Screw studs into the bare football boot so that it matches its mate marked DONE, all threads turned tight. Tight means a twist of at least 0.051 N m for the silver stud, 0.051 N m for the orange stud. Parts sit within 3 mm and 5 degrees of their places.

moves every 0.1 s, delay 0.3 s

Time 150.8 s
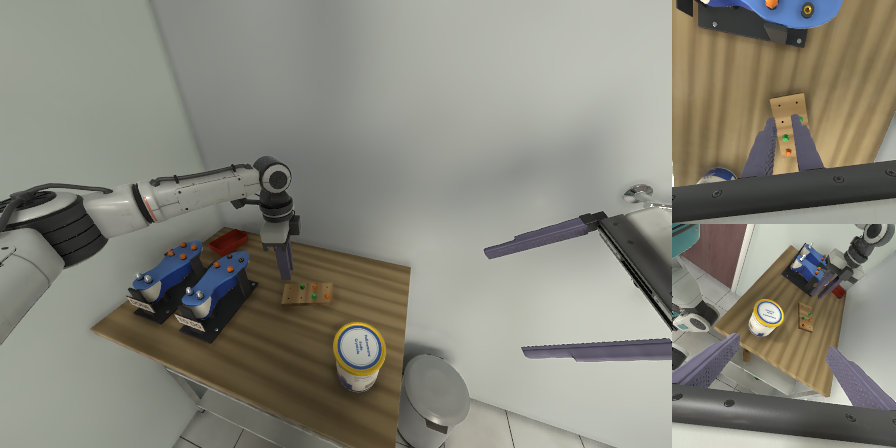C533 R560567304426562526502464593128e625571230 L470609356500600500490500600023e410541309

L533519498501474499500
L521516499500486499500
L509511500
L503504500
L500500500501500500500
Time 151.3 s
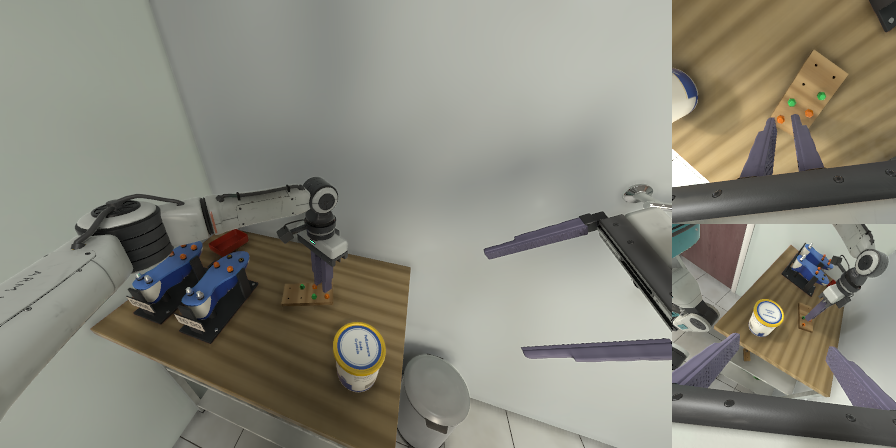C533 R560567304426562526502464593128e625571230 L492619355500600500430500571023e428546314

hold
L500500500
L500503500
L500508500500501500500
L500513500
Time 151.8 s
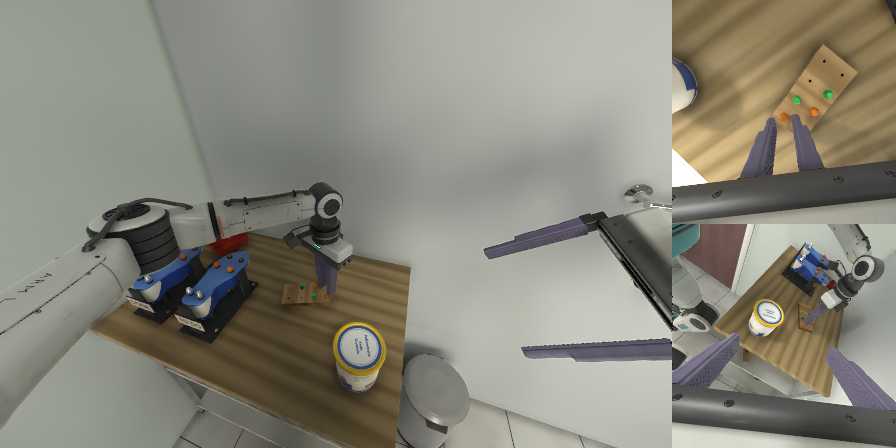C533 R560567304426562526502464593128e625571230 L493621355500600500429500570023e431548314

L500514500e502503500
L500512500500501500500
L500509500
L500506500
hold
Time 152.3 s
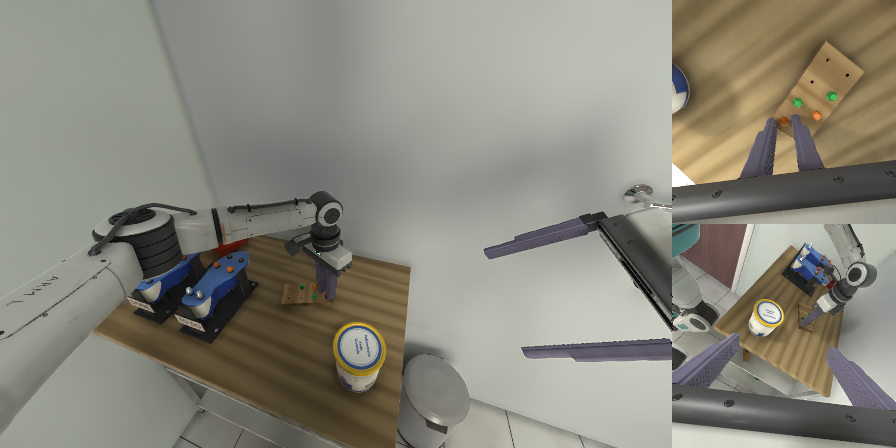C533 R560567304426562526502464593128e625571230 L493627355500600500429500571023e431550314

L500501500
hold
L500500500
L500500500500500500486
hold
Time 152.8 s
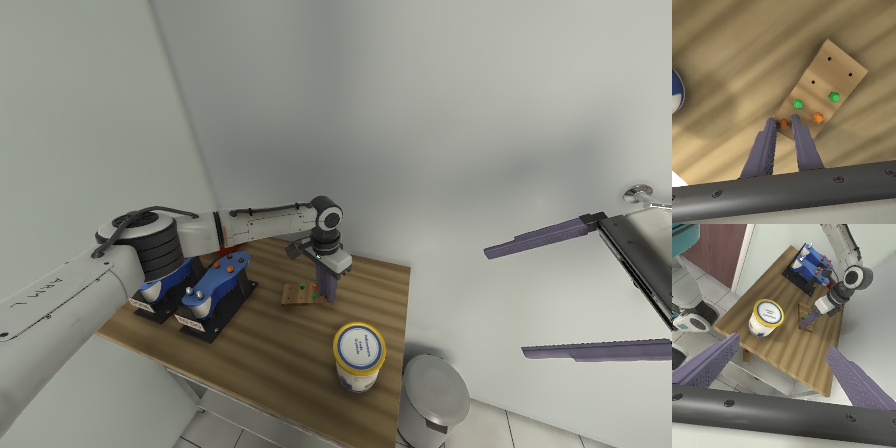C533 R560567304426562526502464593128e625571230 L493629355500600500430500571023e431551314

hold
hold
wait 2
L500493500
L500482500
L492472502500491500500
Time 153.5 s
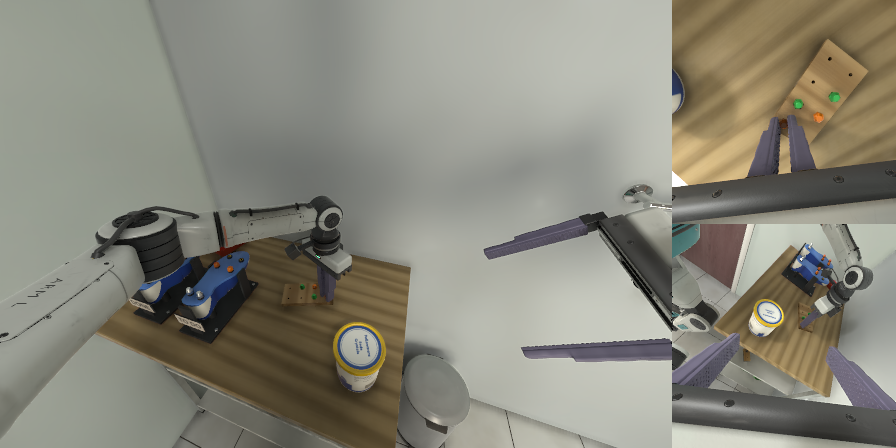C533 R560567304426562526502464593128e625571230 L493629355500600500430500571012e431551314

L479467505500474500500
L469470507499462499500
L465478508499457500500e475489495
L466485508499455500500e478491495
L468488508500454500500e478491494
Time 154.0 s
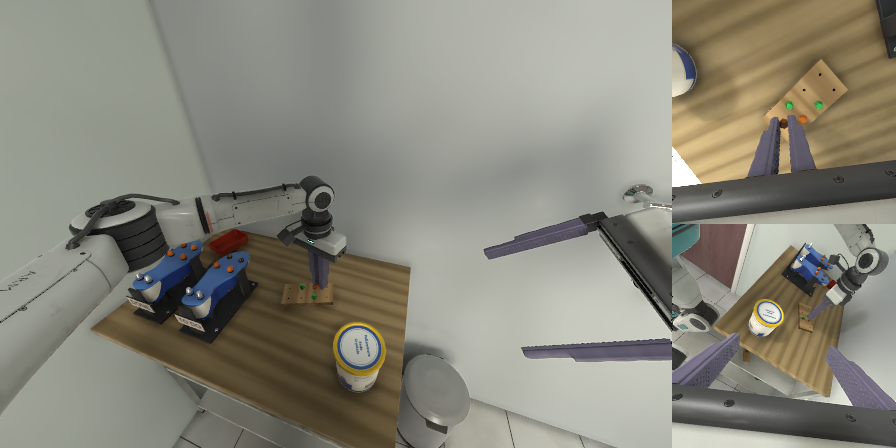C533 R560567304426562526502464593128e625571230 L487616356500600501414500550012e427546313

L469490508500454501500
L470490507500455501500
L471490507500455500500
L471491507500454500500
L472491507500454500500
